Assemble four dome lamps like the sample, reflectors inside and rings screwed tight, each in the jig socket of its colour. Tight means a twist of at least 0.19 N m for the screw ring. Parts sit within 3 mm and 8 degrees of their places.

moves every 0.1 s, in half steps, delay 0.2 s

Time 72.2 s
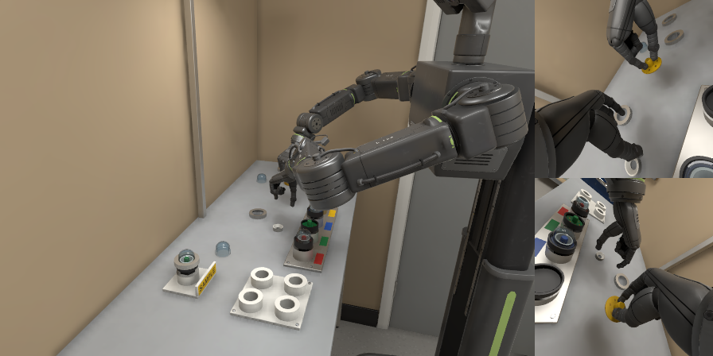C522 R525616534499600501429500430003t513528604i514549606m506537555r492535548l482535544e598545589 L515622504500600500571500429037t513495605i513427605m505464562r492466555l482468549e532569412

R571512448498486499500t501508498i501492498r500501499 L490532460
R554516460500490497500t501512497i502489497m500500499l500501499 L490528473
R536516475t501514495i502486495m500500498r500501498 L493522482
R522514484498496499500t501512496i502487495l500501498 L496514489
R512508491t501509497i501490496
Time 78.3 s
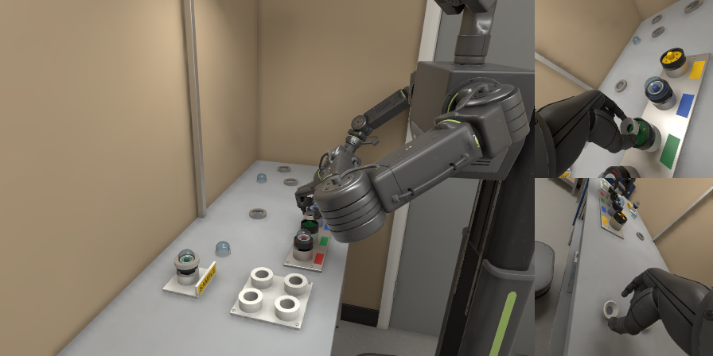C522 R579631590500600500421500439025t513514604i512565605m505537562r492534556l482532550e649540585 L533618476500600500570500429014t513479604i513442605m506462553r492465547l482465543e537568384

R501526498 L502520497
R501520498 L501516498
R502514497 L501510498
hold
R501502498
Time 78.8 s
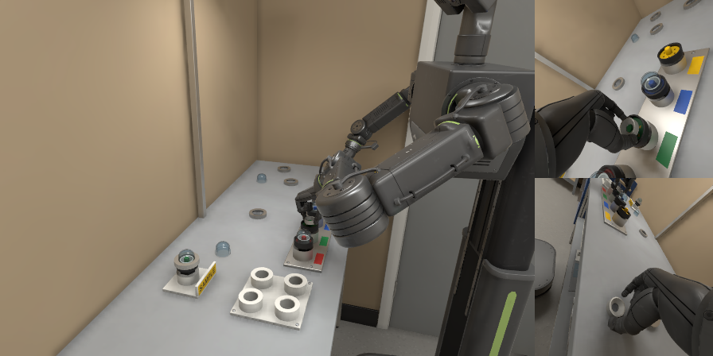C522 R579636590500600500421500439025t513514604i512565605m505537562r492534556l482532550e646542586 L533622476500600500570500429014t513479604i513442605m506462553r492465547l482465543e538570384

L502500497
hold
hold
hold
Rt500505500i500494500 Lt500493498i501508498
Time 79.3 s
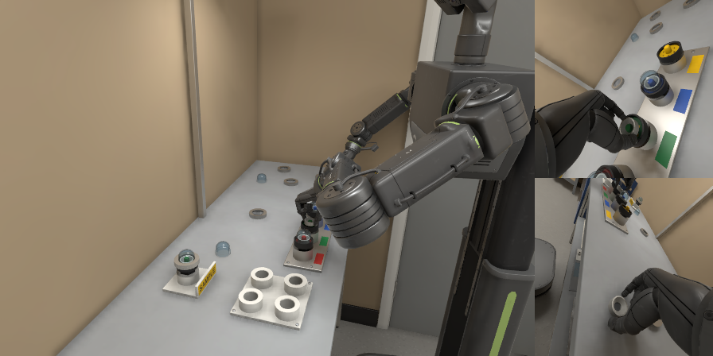C522 R579637590500600500421500439025t513514604i512565605m505537562r492534556l482532550e645542586 L533623476500600500570500429014t513479604i513442605m506462553r492465547l482465543e539571384

R502496497499500502500t499511500i500489500 L501498498t501500500i500501500
Rt500511500i501488500 Lt500501500i500499500
R501498498t500501500i501497500 Lt500502500i500498500
Rt501505499i501493498m500500499r500500499l501501499 Lt500502500i500498500
R501496496t501512497i501487496m500500497r500500497l501501498 L501494498t500503500i500498500
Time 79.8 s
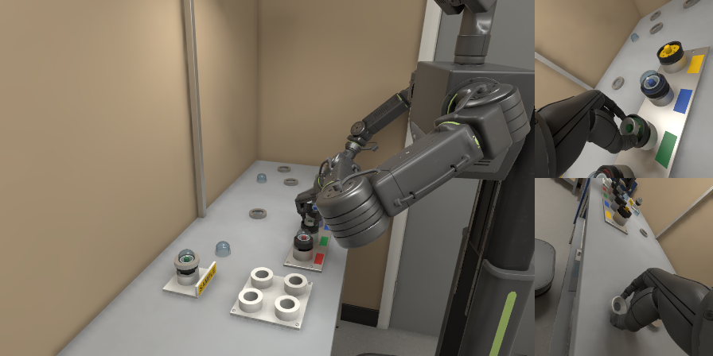C522 R579637590500600500421500439016t512520605i512559606m505537562r492534556l482532550e646542586 L533623476500600500570500429016t513480604i513440605m506462553r492465547l482465543e539571384

R497480488t501515496i501486496 L500480497t500510500i500491500m500501504r500500502l500500502
R490464473500498500500t501517496i502485496m500500497l501500498 L495462496m500501506r500501503l500501503
R479456447500494500500m500500497r500500498l500500498 L473454490t500506500i500495500m500501507r500503504l500501505e488464489
R464454421500490500500r500500498 L444456481m500500505r500501505e489456482
R451454394500488500500m500500497r500500498l500500498 L413470473m500500504e493454472
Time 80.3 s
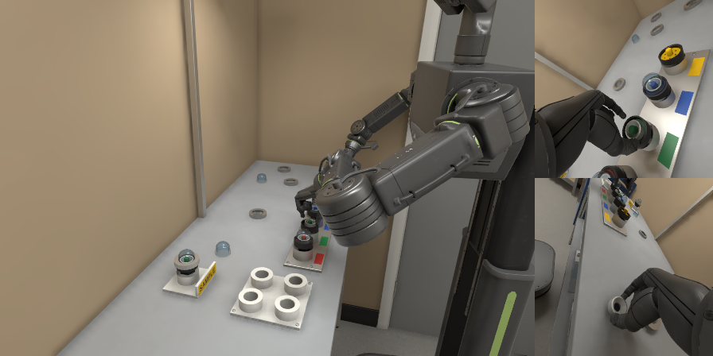C522 R578635588500600500421500439015t513520604i512557605m506537559r492534553l482533548e647541586 L533620476500600500570500429027t513488605i513433605m506464556r492465549l482466544e538569384

R442454377500486500500 L392486467r500499503l500500501e496460472
R438456365500486500500m500500498r500500498l500501498 L382502465r500500502l500500501e498468479
R436460361500486500500m500500498r500500498 L377512464l501501502e498476486
R438464359497486500500 L379518462e496484495
R436468361497486500500 L380524464e495490504
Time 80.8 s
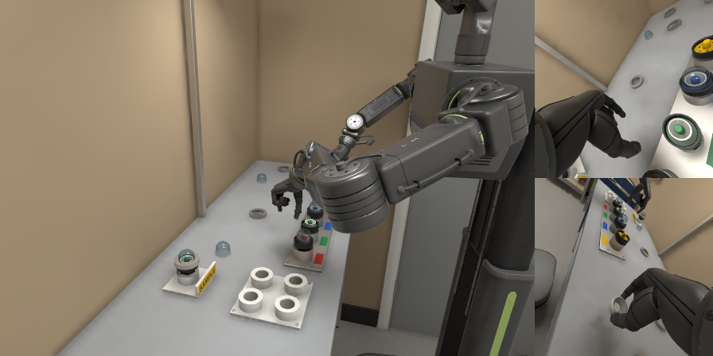C522 R568625566500600501426501432015t513520604i512557605m506537555r492533550l482533545e642536588 L515615471500600499570499429029t513490604i513432605m506464562r492466554l482466548e536560379

R438472365499486502500m500501498r500501499l500501499 L389528465e492496514
R441478374499488502500 L397530468e490498520
R449484388499490502500 L410530471e489500524
R457490403499490502500 L423528476
R467496423r500501499 L440526480
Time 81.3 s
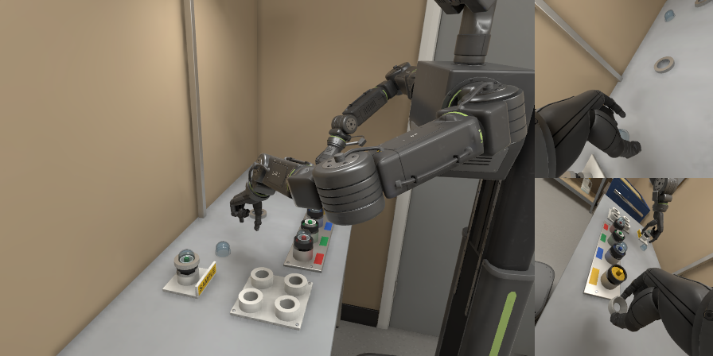C522 R554619537500600501434501425015t513520604i512558605m506538553r492534548l482535543e622540592 L489620464501600500570499429029t513490604i513432605m506464562r492466555l482467550e535558380

R475500439499494502500 L456522485
R485504459 L473516490
R492504474 L485510494
R497502488 L492506497
L498502499
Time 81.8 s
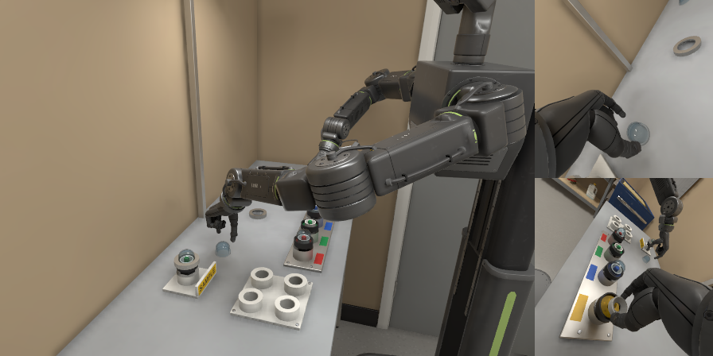C522 R546618521500600500438500421015t513520604i512558605m506538552r492535547l482535543e606546591 L476626460500600500570500429029t513490604i513432605m506464562r492466555l482467550e533559385

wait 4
L503498500
hold
hold
R501506498 L500502500
R503514500 L500506500
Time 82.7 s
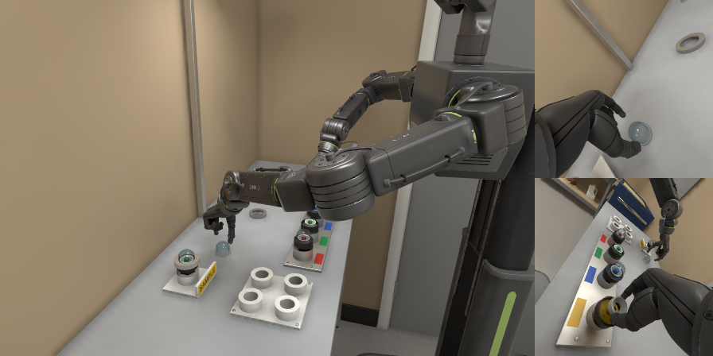C522 R546618519500600500438500421015t513520604i512558605m506538552r492535547l482535543e604546590 L474627460500600500570500429029t513490604i513432605m506464562r492466555l482467550e533559386

R503520500 L499516502
R503520500 L500526500
R503516500 L500530500
R501510498 L501528498
L501524498
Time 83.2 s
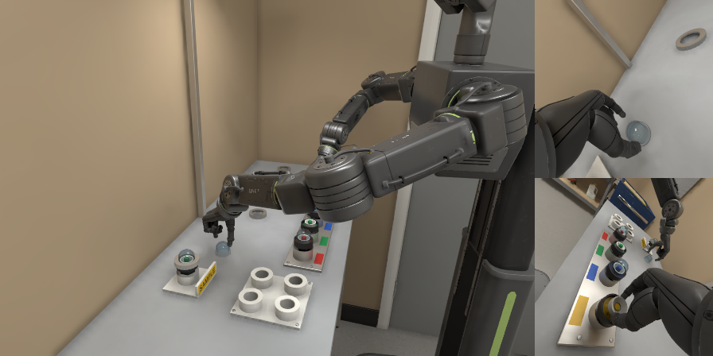C522 R546622520500600500438500421015t513520604i512558605m506538552r492535547l482535543e603547590 L474630460500600500570500429029t513490604i513432605m506464562r492466555l482467550e533561387

R502502497 L504522498
L503518500
L501512498
hold
hold
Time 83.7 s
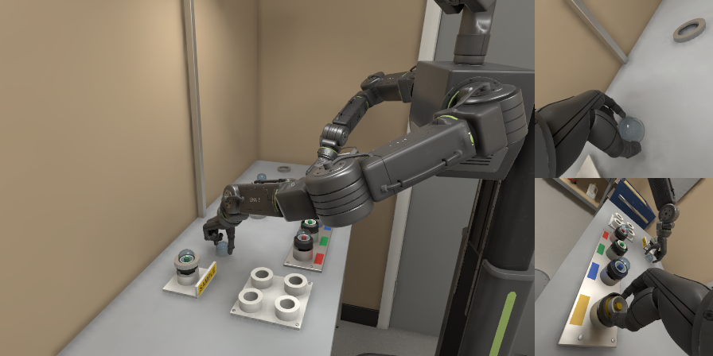C522 R546623519500600500438500421015t513520604i512558605m506538552r492535547l482535543e603548590 L474635460500600500570500429029t513490604i513432605m506464562r492466555l482467550e534564389

hold
Rt502512497i502488497r500501499 Lt500497500i500503500
R501498498t501504499i501496499r500501500 L503496500t500491500i500508500
Rt500499500i500501500r500499500 Lt500488500i500512500
Rt500499500i500501500r500499500 L503498500t500489500i500512500
R503498500t500498500i500501500 Lt500499500i501502500
R503494500t500498500i500502500 L504496498t500494498i501508498m500500499r500500499l500500499
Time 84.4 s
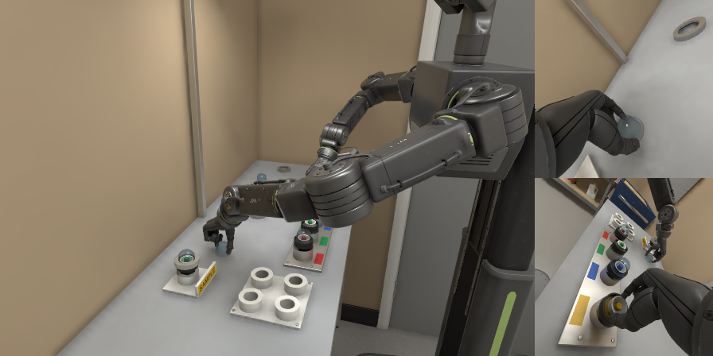C522 R546623519500600500438500421016t513520604i513559606m506538552r492536547l482535543e603548590 L474636460500600500570500429020t513484605i513438606m506464562r492466555l482467550e534564389

R500478503t500494500i500506500m500500502r500500501l500499501 L504482498t501488497i502513496m500500497r500500497l500500498
R494460508500502500500t500491500i500509500m500499505r500499503l500500502 L510466500t501485496i502514496
R477452531500508500500t500493500r499501504l500498504 L524452505t501483496i502515496m500500497l501500498
R460456557500514500500m500500505r500499505l500499502 L544446511m500500497r500500498l501500498e501474471
R440472588500520500500m500500505l501498503 L567446517r500500498e504478468
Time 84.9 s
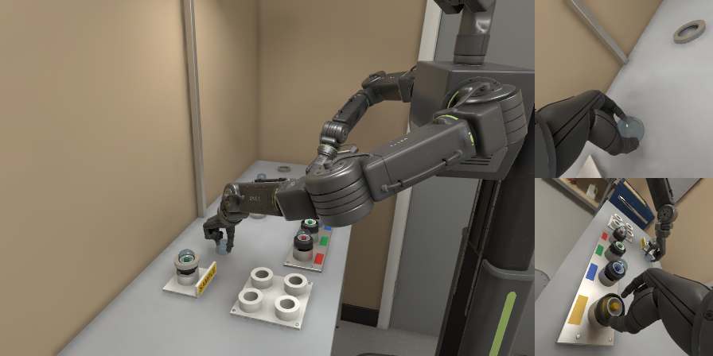C522 R545620520500600500438500421025t513514605i513565606m506538554r492535548l481535544e604547590 L474633460500600500570500429019t513484604i513440605m506464560r492466553l482467548e534563388

R427486605500522500500r500499504l501499503 L585448520m500500497r500500498l500500498e505482469
R419498617500524500500m500499503r500500502 L597456524501500498500e509490472
R416506620502526501500r500500502 L603462526m500500497r499500498l500500498e509498477
R418512618502526501500l500500501 L607468527e508504486
R418516618502526501500 L609474528e506508492
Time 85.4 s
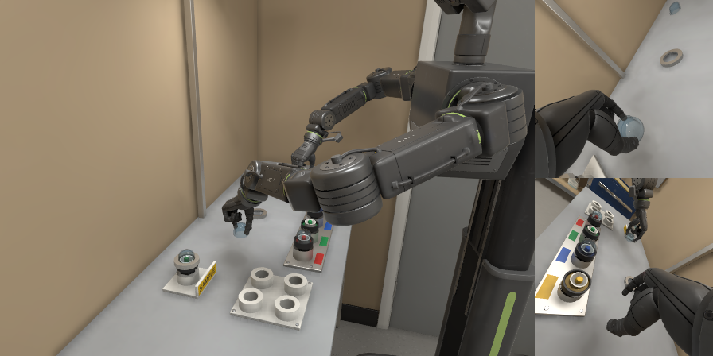C522 R530614541500600499427500432031t513510604i513569606m506537562r492534555l482532549e606543591 L490621464499600500570501429019t513483604i513439605m506464555r492467550l483467546e536559380

R418520618502526501500e453508490 L609478528m500499499r500499499l500499499e503510500
R419526617502526501500 L607482527e502514507
R422528612504524501500 L604488527e500518513
R428528604504524501500 L598492525e500522517
R439528589503520502500 L586498521r500499499l500499499e499522522
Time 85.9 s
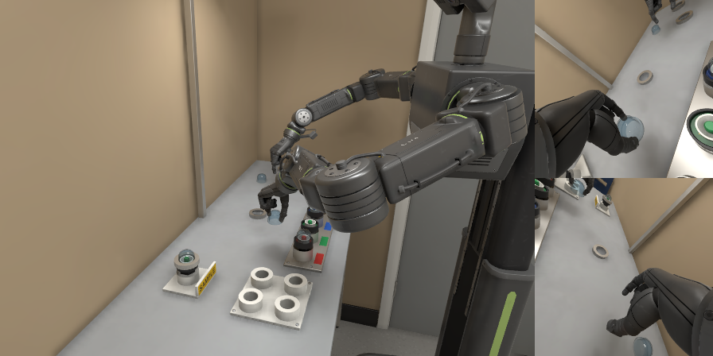C522 R512619567501600499415500447031t513510604i513569606m506536562r492534555l482532550e596545589 L513616471499600500570501429019t513483604i513439605m506463553r492466548l482466544e537561379

R447526575502518501500 L574500518e499522522
R459524559502514501500 L560504512e500520520
R469520545503512500500 L547506510e501518516
R480514530 L532506507e500512513
R488510516 L520504503r500499499
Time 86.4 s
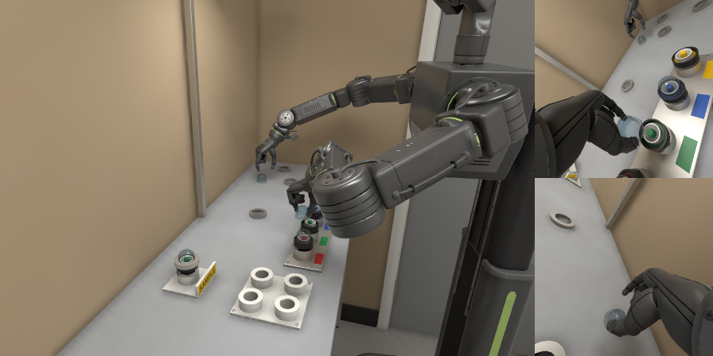C522 R499625585500600499409500459031t513510604i513569606m506536562r492534555l482532550e585551584 L530616475500600500570500429019t513483604i513439605m506463553r492465548l482465543e537566383

R495506506502502501500 L512502501
hold
hold
hold
hold
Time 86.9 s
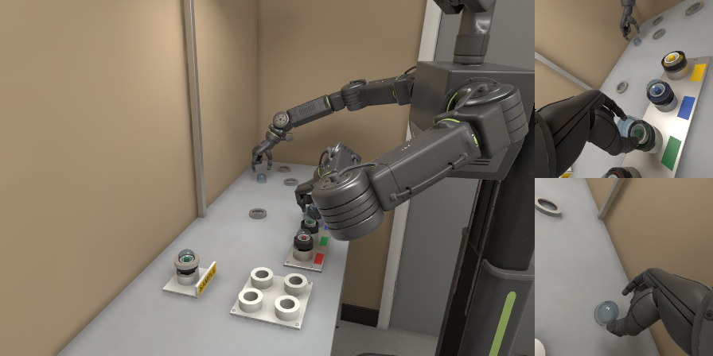C522 R497627589500600500408500461031t513510604i513569606m506536562r492534555l482532550e583553582 L533617476500600500570500429019t513483604i513439605m506463553r492464547l482465543e537567385

hold
L501500496
hold
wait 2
R501510498 L502508497
R501522498 L504520495
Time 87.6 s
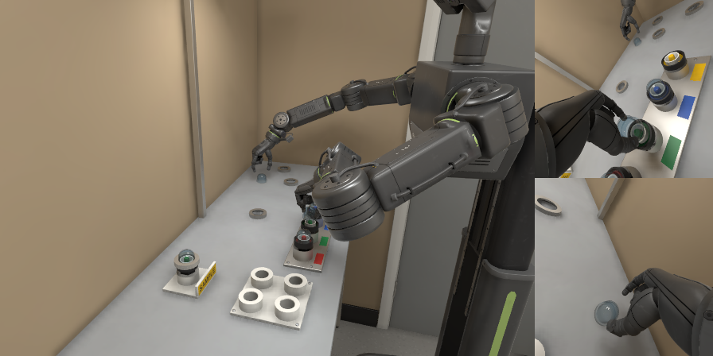C522 R497627589500600500408500462031t513510604i513569606m506536562r492534555l482532550e583553582 L533617476500600500570500429019t513483604i513439605m506463553r492464547l482465543e537567384

R501532498 L504526495
R503534500 L504526495
R504528498 L502520497
R502524497 L501514498
R502516497 L501508498
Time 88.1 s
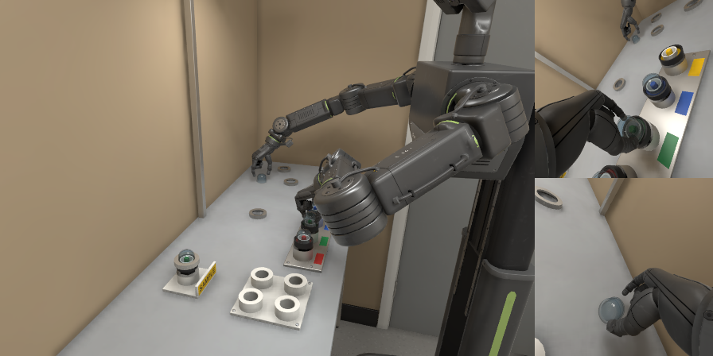C522 R497632589500600500408500461031t513510604i513569606m506536562r492534555l482532550e582556581 L533621476500600500570500429019t513483604i513439605m506463553r492464547l482465543e538569384

R502510497
R502504497
hold
hold
hold
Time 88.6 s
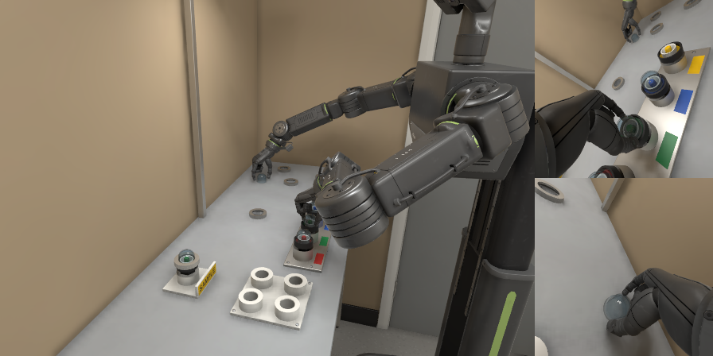C522 R497636589500600500408500462031t513510604i513569606m506536562r492534555l482532550e581559579 L533623476500600500570500429019t513483604i513439605m506463553r492464547l482465543e539570384

Rt500506500i500495500 Lt501492499i501508499
R501496498t500511500i500489500 L502498497t500501500i500501500
Rt500512500i500488500 Li500499500
Rt500511500i500489500 Lt500502500i500499500
Rt500501499i501495499 Lt500502500i500498500
R504494495t501507498i502490497m500500499r500500499l500501499 L501494498t500503500i500498500
R508482489500498500500t501513496i502485495m500500497r500500497l501500498 L501480498t500508500i500491500m500501503r500500502l500500502
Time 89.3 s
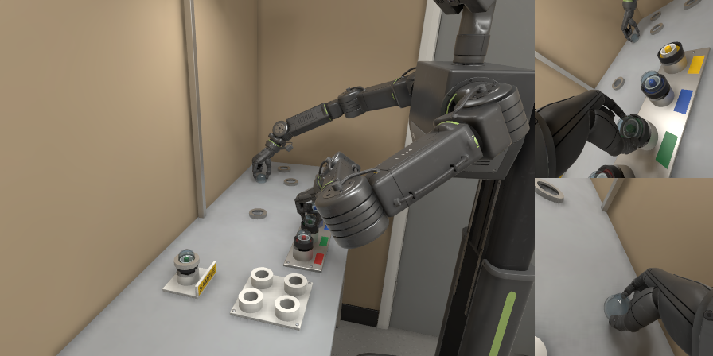C522 R497636589500600500408500462020t513517605i512562606m506536562r492534555l482532550e580559579 L533623476500600500570500429022t513485604i513437605m506463553r492464547l482465543e539570384

R517466477500496500500t501516496 L501464498t500513500i500487500m500501506r500501503l500501503
R532458457502490501500t501517497i501486497m500500497l501500498 L499444502t500512500i500487500m500501506r500502506l500502505
R547456433500486500500m500500497r500500498l501500498 L493432510m500500505r500501503e478462513
R564456410500480500500t501516497r500500498 L472440531m500500504l500500503e471460533
R576458394498478499500t501515497i503484496m500500497r500500498l500500498 L450458555r500500502l501500501
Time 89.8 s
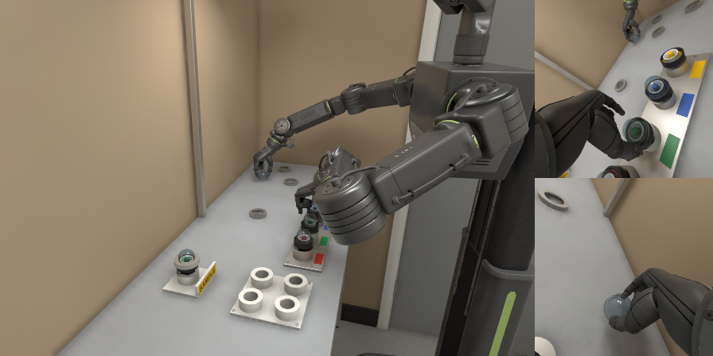C522 R499632586500600500409500459019t513516604i512560605m506536559r492534553l483533548e585555583 L533618476500600500570500429039t513496605i513424606m506464558r492465550l482466546e538568384

R580460385498476499500 L432488572l501500501
R582464382498474499500m500500497r500500498l500500498 L426508577l500500501
R584466380498474499500e542472514 L426528577r500500502l500500501
R585468379498474499500 L427536575l500500501
R585472379498474499500m500501499r500501498l500501499 L429544572
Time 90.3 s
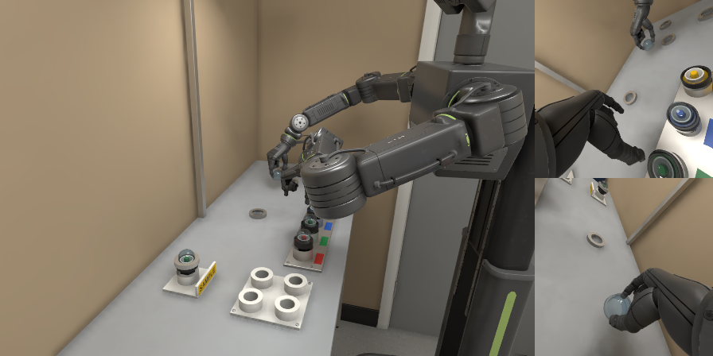C522 R514623564500600501416500445019t513517604i513560605m506536555r492533550l483533545e598546589 L522611488501600500570499429044t513500604i513421605m506464562r492466554l482467549e532563395

R585476379498474499500 L432548572
R580480385498476499500 L436552567
R575484392498478499500 L442550562
R567490403498480499500r499501499l500501500 L449548552502498504500e511510573
R557494416498482499500 L458544543e513510567
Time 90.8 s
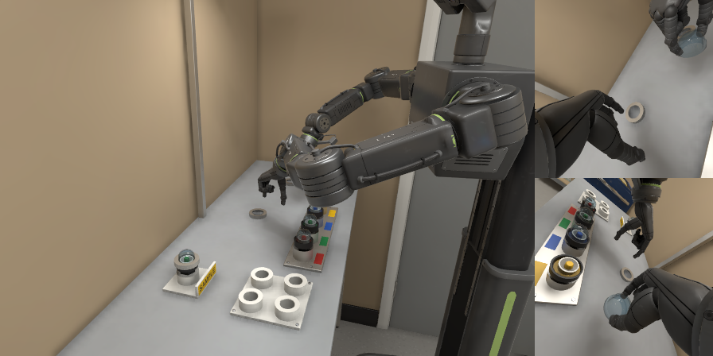C522 R532617539499600501428500431019t513517604i513560605m506537553r492534548l482534543e606543591 L506620504501600499570499429044t513500604i513421605m506464562r492466555l482467550e531566413

R548500431498484499500 L466538532
R538502446498488499500 L475530524
R526504462 L485522514
R516502475500496500500 L492514507
hold
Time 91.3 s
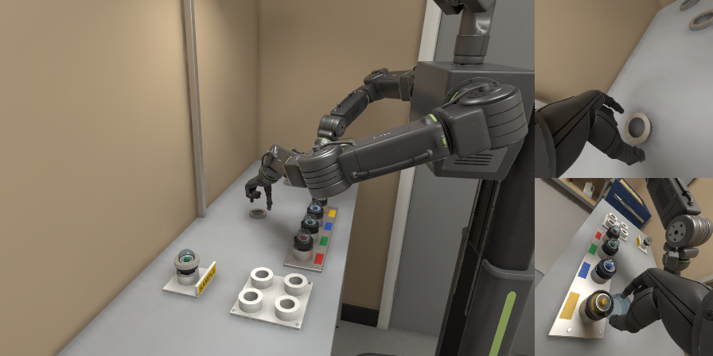C522 R544616522499600500437500422019t513517604i513560605m506537553r491535547l482535543e605545591 L497629514500600500571500429044t513500604i513421605m506464562r492466555l482467550e534568426

R505500494500498500500 L500502500
hold
hold
hold
Lt499500500
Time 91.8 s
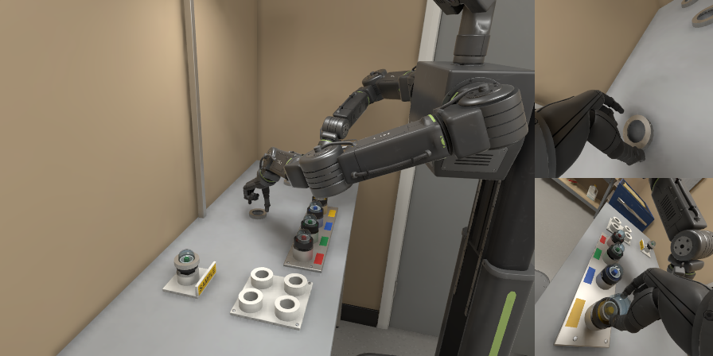C522 R545617519499600500439500421019t513517604i513560605m506537553r491535547l482535543e604545590 L496631515500600500571500429044t513500604i513421605m506464562r492466555l482467550e535569428

Lt499501500i501498500m499500504
R502498497 Lt500504500i503495500m499496519
Lt500508500i505492500m498476537
Lt500509499i506492499m499456537
Lm499455524
Lm502467507
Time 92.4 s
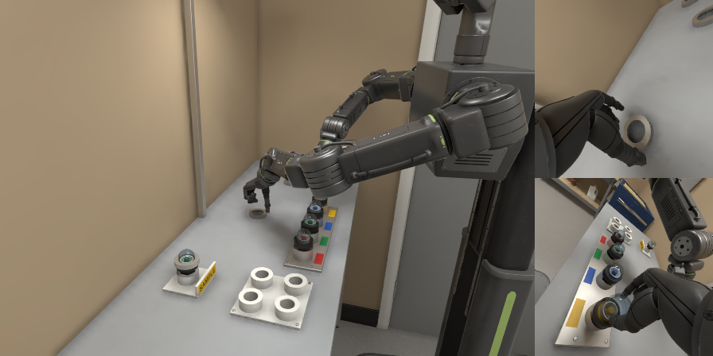C522 R545617519500600500439500421019t513517604i513560605m506537553r491535547l482535543e604545590 L496631515500600500571500429059t513506604i517415605m503454591r492466555l482467550e535569428

Lm502484501
Lm502493499
R501500498 L502500497t500498501i500502501m501503500
R503510500 L501510498t500492501i500508501m500510499
R503520500 L500520500t500496501i500505501m499500500
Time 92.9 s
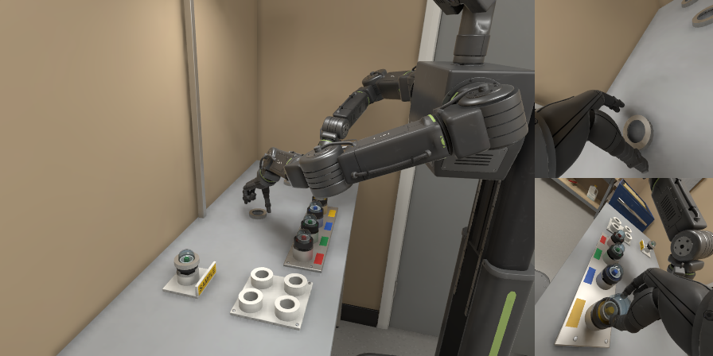C522 R545617519500600500439500421019t513517604i513560605m506537553r491535547l482535543e604545590 L496631515500600500571500429080t512510603i520411604m505411606r492466555l482467550e535569428

R503526500 L499528502t500493502i500503501m500501500l500500499
R503526500 L502526501t500498500i500502500m500503500l501500500
R501520498 L501522498i500504500m500504500
R502512497 L502514497500500500500t500500499i500502499m500505500l500500501
R502506497 L502508497t500498499i500502499
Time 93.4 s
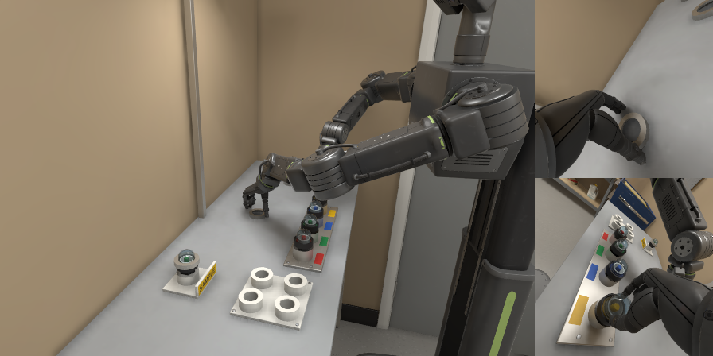C522 R546622520500600500439500421019t513517604i513560605m506537553r491535547l482535543e603547590 L495636516500600500571500429071t513502605i520419606m505418605r492466555l482467550e536571430

Lt500495501i500501500m500504500l499500500
Lt500498500i500501500m500501500
hold
Ll501500500
Rt502511498i501488498r500501500 L501498498t500499500i500502500m500503500
Rt500504499i500496499 Lt500493500i500508500m500508500
R501498498501500498500t500499500i500501500r500499500 Lt500489500i500512500m500512500
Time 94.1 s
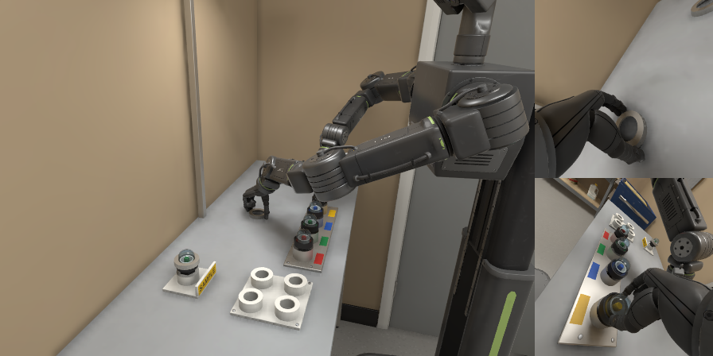C522 R546623520500600500439500421019t513517604i513560605m506537553r491535547l482535543e602547590 L495638516500600500571500429065t513500605i520421605m505422605r492466555l482467550e537572431

Ri500501500r500499500 Lt500489500i500511500m500512500
Rt500498500i501502500 Lt500498500i500504500m500509500
Rt500498500i500502500 Lt500495500i500501500m500501500
R502494497t500494500i500506500m500500501r500500501l500500501 L502498497t501487500i500503500m500502499r500500498l500500498
R502476497t500490500i500510500m500499505r500498502l500499503 L502496497t501481499i500505500m500504499
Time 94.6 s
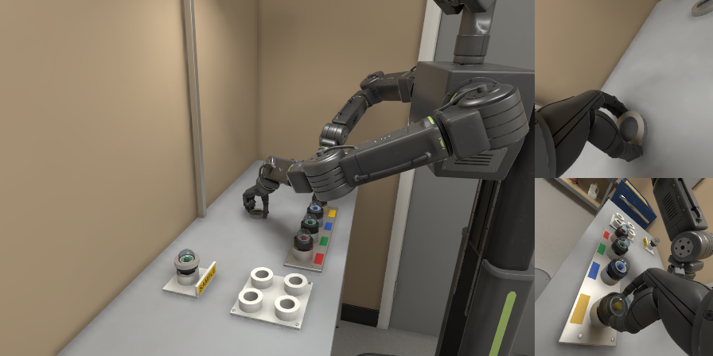C522 R546623520500600500439500421023t513515605i513563605m506537553r491535548l482535543e602547590 L495637516500600500571500429052t513496605i520430606m505431606r492466555l482467550e537572431

R503454500t500486500i500514500m500499506r500499505 L502492497t501483499r500500497
R505434516500504500500m500499506r500500504l501498503 L506480495i499508499m500508498l501500498
R510426540500508500500t500494500m499500505r500500503l501498503 L511466488r500500498
R518444580500512500500r500500502 L526452475500498500500r500500498l501500498
R524472615500516500500r500500502 L540444460r500500498l500500498
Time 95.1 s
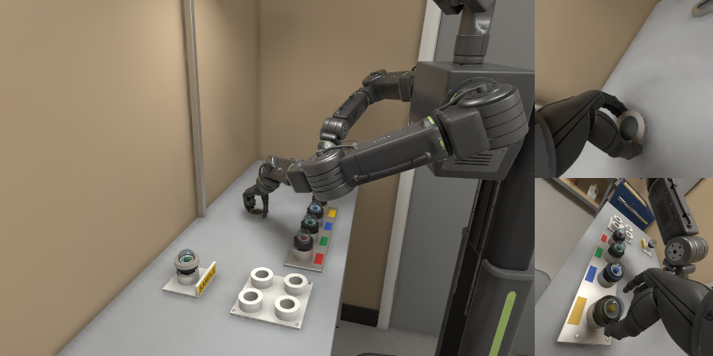C522 R546616521500600500438500421042t513502605i513577606m506536559r492533552l482533546e605545591 L495636516500600500571500429051t513493605i520429606m505429605r492466552l482467548e537571430

R525500638500520500500l500500501 L554438443500496500500e477478421
R527516645500520500500r500500502 L564436430500496500500m500507499r499500498l500500498
R526528646500520500500 L570438422500496500500
R526536646501520498500l500501501e557494490 L574442420500496497500e493488442
R526544643501522498500e539502491 L578448418500496497500r500499498l500499499e498484419
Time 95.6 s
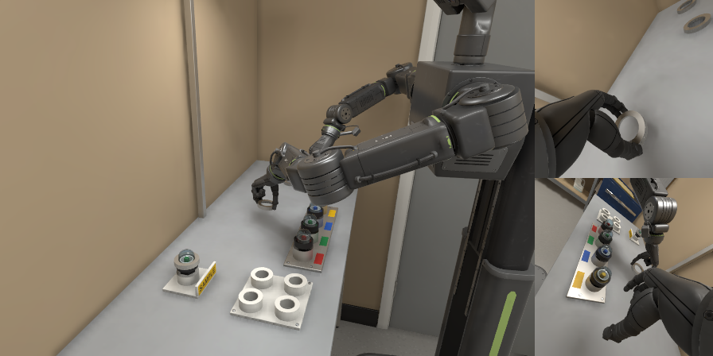C522 R550611548500600500429500430045t513500605i513578606m505536562r492533555l482532549e630538591 L505623505499600500573501431050t513493605i520430605m505430605r492466549l482467545e532567412

R525546641503520500500 L579454417500496497500
R526548633502520501500 L576462417498496499500
R526548623503518500500 L573472422498496499500e506482435
R522546608503516500500 L566486432498496499500e502474447
R518542590503512500500 L557498440e499466457
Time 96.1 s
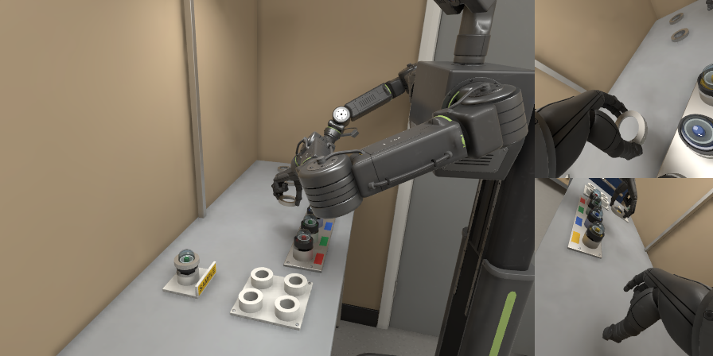C522 R555620576500600499420500441045t513500605i513578606m505536562r492533555l482533550e636538590 L520613490499600501575501433050t513493605i520430605m505430605r492465547l482466543e532565398

R513536570503510500500 L546508452e499470472
R511530553503508500500 L535514463498498496500e501484478
R507522535 L523516475e502496487
R505514521502504501500 L514512485498498499500
L507508490
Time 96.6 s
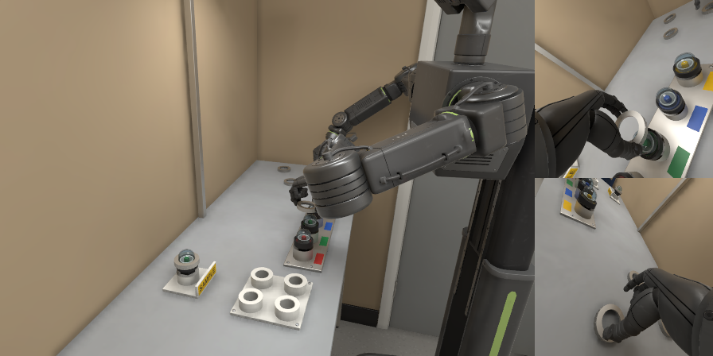C522 R559629595500600499414500449045t513500605i513578606m505536562r492533555l482533550e633540590 L531613478499600501576501435050t513493605i520430605m505430605r492465547l482466543e533560388

hold
L502500497
R501498498
hold
Lt499485498r500499500l500499499
Rt500499500i501502500m500500504
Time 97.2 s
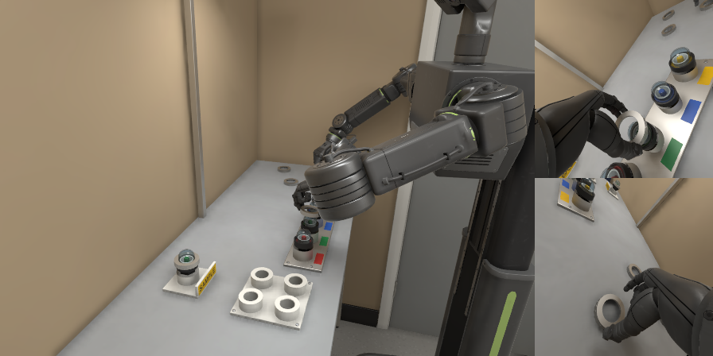C522 R559631598500600500413500450045t513500605i513578606m505536562r492533555l482533550e631541591 L533615476500600500577500436050t513493605i520430605m505430605r492465547l482466543e533561387

Rt500496500i503505500m499504519
Rt500492499i505508499m499524537
Rt500491499i506508499m501544538 Lt502485499r500499499
Ri503505499m503545524
Ri502503499m500533507
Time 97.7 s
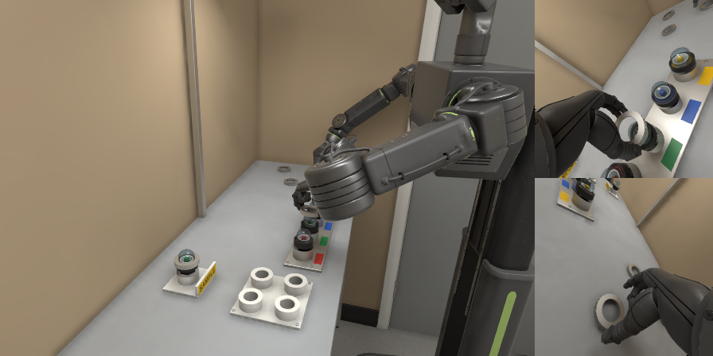C522 R559631599500600500413500450059t513495604i517585605m505546591r492533555l482533550e631541591 L533615476500600500577500436050t512493604i520430605m505430605r492464547l482465543e533561387

Ri501501500m500516500
hold
hold
hold
R502510497t500508501i500494501m500496500 L502510497
R502520497t500509501i500489501m500491500 L502522497
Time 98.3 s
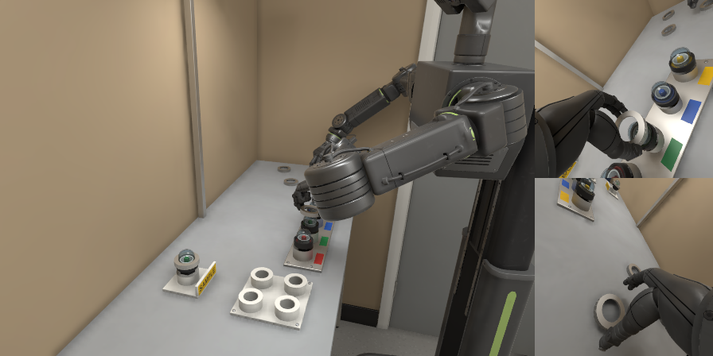C522 R559631599500600500413500450081t513490603i520590604m505589605r492533555l482533550e631541591 L533615476500600500577500436051t513493604i520430605m505430605r492464547l482465542e533561387

R501528498i500494501m500490500 L502532497
R503526500t500504500i500495500m500495500 L501534498
R501520498t500502500i500499500m500500499 L500530497
R504514498t500508501i500495500m500498500r500501499l500500499 L502524497
Rt500502500i500501500m500499500r500501500l501500500 L502516497
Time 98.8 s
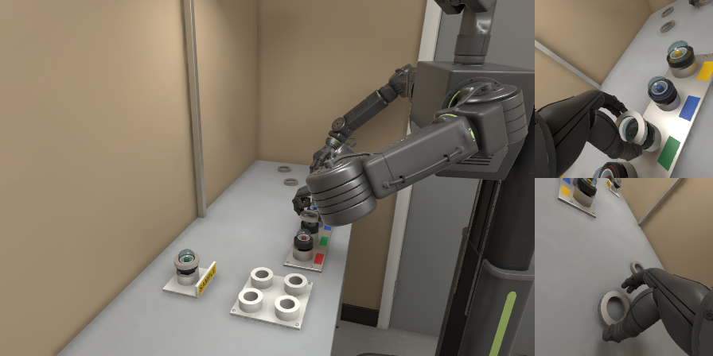C522 R559636598500600500413500450068t513499604i520580606m505580605r492533555l482533550e627541591 L533620476500600500577500436051t513493604i520430605m505430605r492464547l482465542e535564387

R502502497t500499500i500500499 L501510498
Ri500501500r500500501l500500501 L501506498
hold
hold
hold
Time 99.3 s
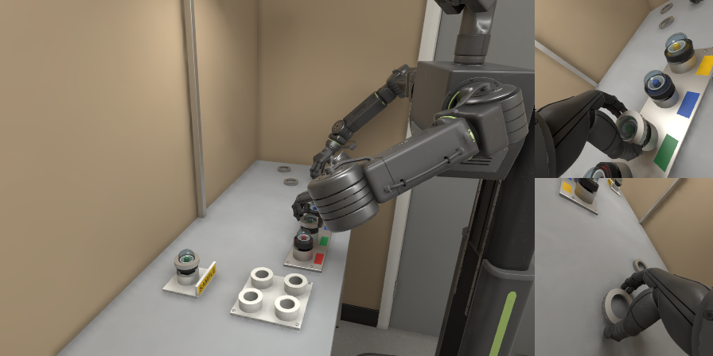C522 R559638598500600500413500450065t513501605i520578605m505579605r492534555l483533550e626542591 L533623476500600500577500436051t513494604i520430605m505430605r492464547l482465542e535566387

R501496498t500502500i500498500m500497500 L502498497t501488500i499506500m500505500
Rt500508500i500492500m500492500 L503496500t500496500i500502500m500502500
Rt500511500i500489500m500488500 Lt500501500i500499500m500499500
Rt500511500i500489500m500488500 Lt500501500i500499500
Rt500499500i500496500m500494500 Lt500502500i500498500m500498500
Rt500506500i499500500m500499500r500500499l500500499 L502498497t500502500i500497500m500498500
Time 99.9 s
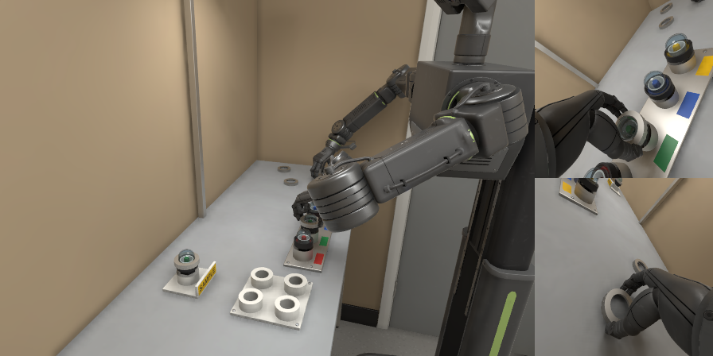C522 R559637599500600500413500450053t513506605i520571606m505571605r492534556l482533550e626542591 L533623476500600500577500436053t513495604i520429605m505429605r492464547l482465542e535566387

R502496497t500513499i499498500m500498499r500500497l501500498 Lt500503500i500497500m500497500
R502492497500498500500t501519499i499496500m500496499 Lt500502500i500497500m500497500r500501501l500500501
R500476493500492500500t501516499i500494500m500494499l501500498 Lt500501500l501502502
R497458483500484500500t501515498i500491499m500490498r500500498l501500498 Lt500499500r500501504l500501503
R495444459500466500500r500500498 Lr500501503l500501505
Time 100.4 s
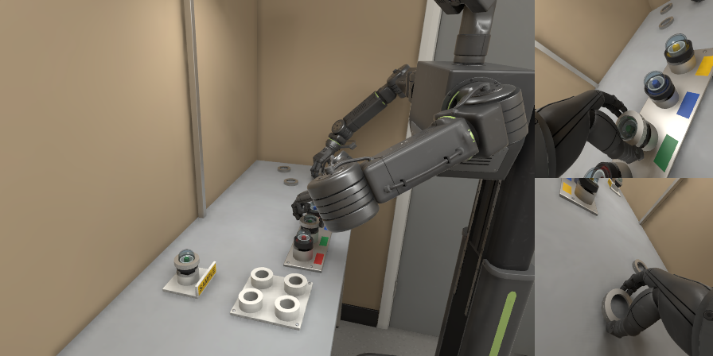C522 R559637598500600500414500450051t513508605i520571606m505572606r492534553l483533548e627542591 L533623476500600500577500436060t513498604i520425605m505425605r492464547l482465543e535565387

R492440434500446500500r500500498l500500498 Lr500501506l500501505
R486440405501426498500t501516499i499493500m500492499r500500498l500500498
R481444384501412498500
R480450369500404500500r500500498l500500498 Lr500500502l500500501
R480456363498400499500
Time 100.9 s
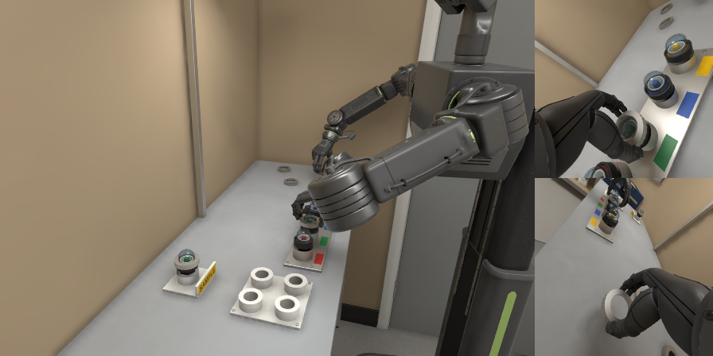C522 R557624583500600501442501418051t513507605i520570606m505571605r492534550l483533545e628540591 L533623476500600500577500436060t512497604i520424605m505425605r492466554l482467549e535565387

R479462360498400499500
R479466360498400499500i499492499r500501498l500501499
R479472360498400499500
R478476362498400499500e365500484
R480480366498404499500
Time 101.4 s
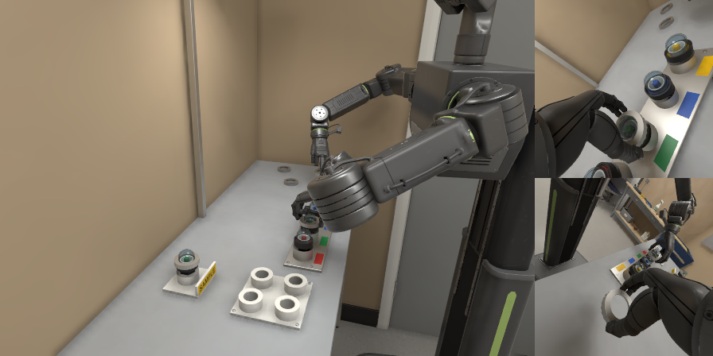C522 R552616554500600501513501401051t513507605i520570605m505571605r492534548l482534544e611541592 L533623476500600500577500436060t512497604i520424605m505425605r492466555l482467550e535565387

R481484374498410499500
R485490389500422500500r499501499l500501499
R487496406499434502500e388498449
R492500424499448502500e404490449
R494504441498458499500e422488454
